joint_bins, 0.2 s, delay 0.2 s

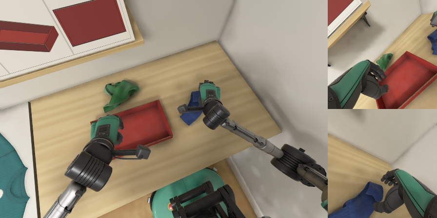R joints 27 22 -37 116 -17 -97 60, 518 -162 80, 20 -14 -97, 85 -46 24, 66, tips 15 7 125, 21 87 126, 4 88 125, -12 88 121, -27 89 109. L joints 66 72 -59 132 53 -68 50, 467 192 178, 7 -2 -100, -97 21 -8, 18, tips 15 -30 124, 21 -63 125, 4 -63 125, -13 -64 122, -28 -66 109. Torso joints 240. Base. Camera 300 103 676, 35 -14 -93, -38 -93 0

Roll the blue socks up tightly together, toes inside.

133 125 136 121 142 124 120 174 128 128 128 128 128 128 128 128 128 128 128 128 128 128 128 128 128 128 128 128 128 128 48 128 128 128 128 128 128 128 128 128 128 128 128 128 128 128 128 128 128 128
